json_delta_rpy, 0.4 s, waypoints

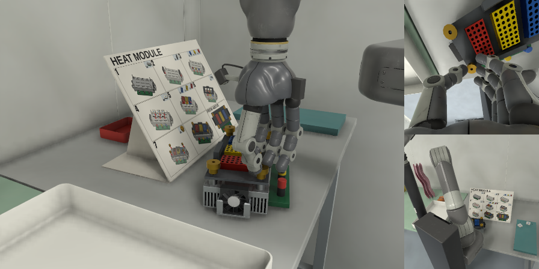R 264 248 107, 0 0 -100, 8 -100 0, 17, tips 0 -21 176, 30 17 178, 0 20 179, -30 17 178. Base. Camera -67 699 361, 69 -64 -35, -68 -73 0

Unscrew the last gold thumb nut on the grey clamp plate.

{"arm": {"position": {"x": 0.1, "y": 0.8, "z": -2.7}, "rotation": {"roll": 0.0, "pitch": -0.1, "yaw": 53.5}, "grip": 0.02, "thumb": {"thumb_x": 0.0, "thumb_y": 1.0, "thumb_z": 0.0}, "index": {"index_x": 0.0, "index_y": 0.3, "index_z": 0.1}, "middle": {"middle_x": 0.0, "middle_y": -3.0, "middle_z": -0.4}, "ring": {"ring_x": 0.0, "ring_y": 0.3, "ring_z": 0.1}}, "base": {"forward": 0.0, "left": 0.1, "turn_left": 0.0}}
